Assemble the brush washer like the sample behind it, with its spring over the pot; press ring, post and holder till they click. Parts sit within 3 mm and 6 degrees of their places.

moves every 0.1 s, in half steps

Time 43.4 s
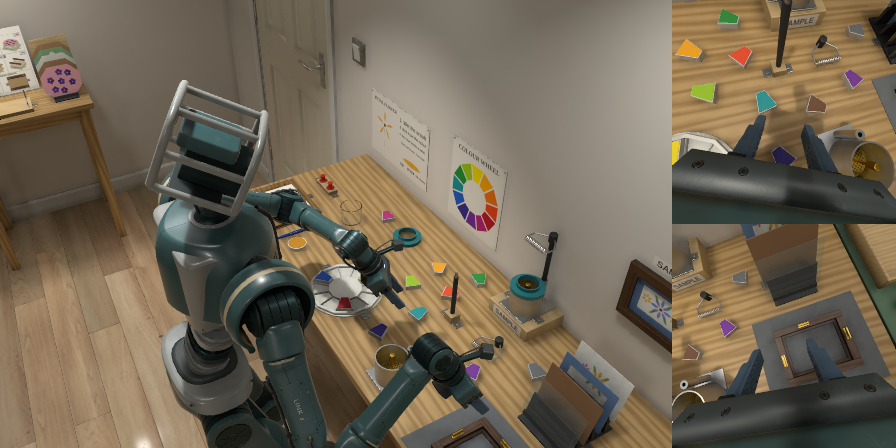C537 R563781464547586518537500407060e484776422 L532794557555583500500500400055e455758612

L516510609500482500500
L516510609500482500506
L516508609500482500500
L516508609500482498505
L516508609502484498500
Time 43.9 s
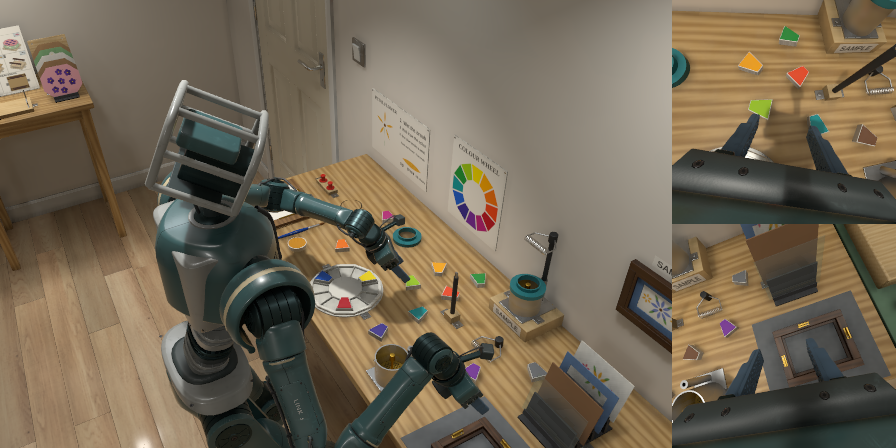C537 R563781464547586518537500407060e484776422 L536797587555583509517500401066e445756623

L516508609502484500505
L516508607500482500500
L516508607500482500506
L516508609500484500500
L516508609500484500500
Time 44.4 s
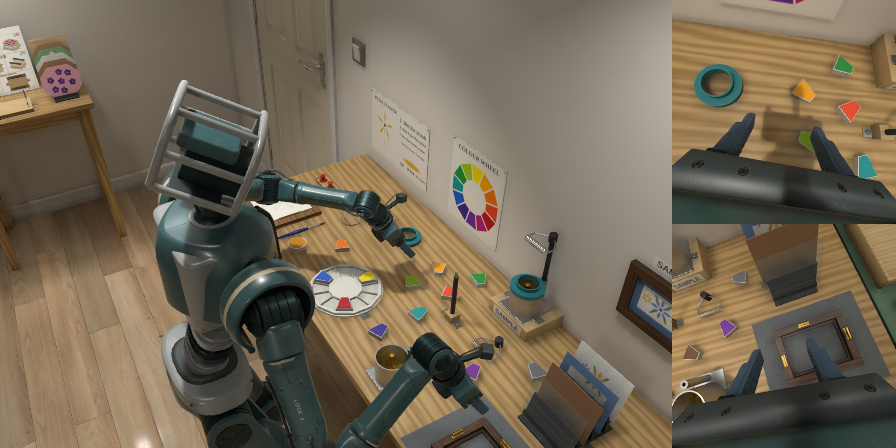C537 R563781464547586518537500407060e484776422 L540799613553583517531500405077e440753628

L516510607500482500500
L516514607500482498500
L517520605500484498500
L515528601500484500503
L513534584500484500500
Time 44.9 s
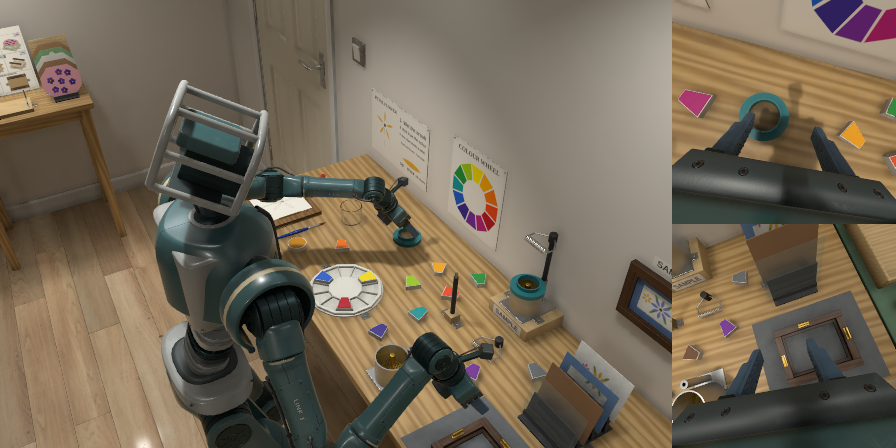C537 R563781464547586518537500407060e484776422 L544805645549583525547500412080e442751628

L510538566502486500500
L507534544502492500500
L505526524500494498500
L502514510
hold
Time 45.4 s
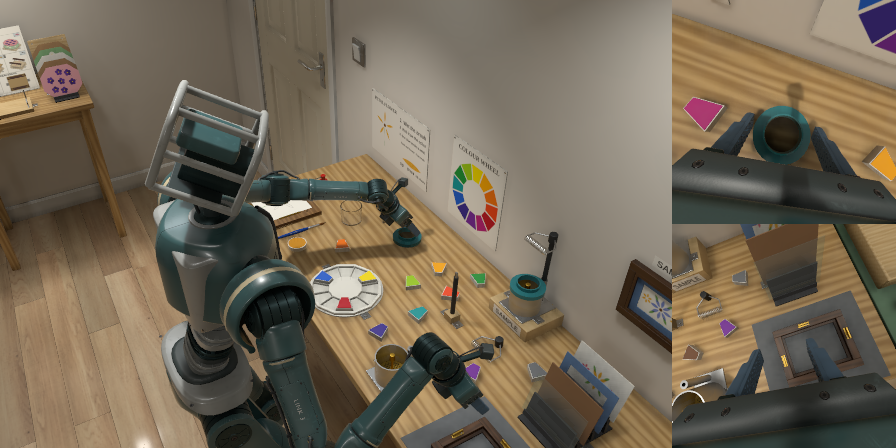C537 R563781464547586518537500407060e484776422 L545812654548583529552500415080e447752625

hold
hold
hold
L500512496
L500522494
L500526494
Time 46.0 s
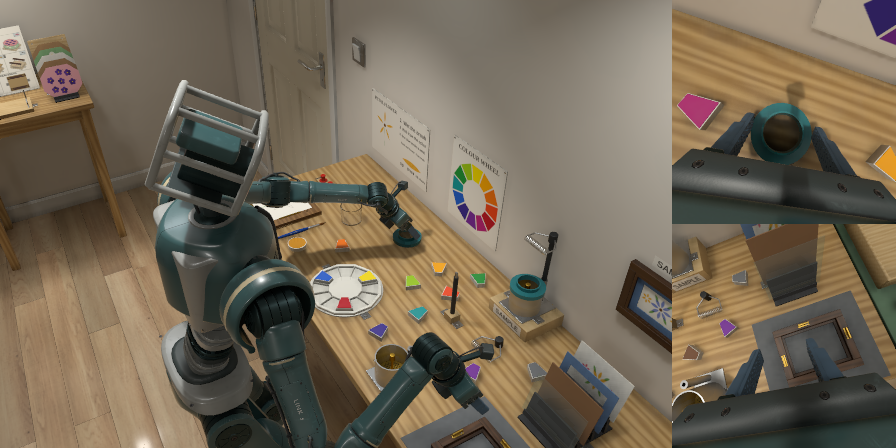C537 R563781464547586518537500407060e484776422 L545815653548583529552500415080e447753624

L500522498
L500512498
L500504500
hold
L500500500500500500466
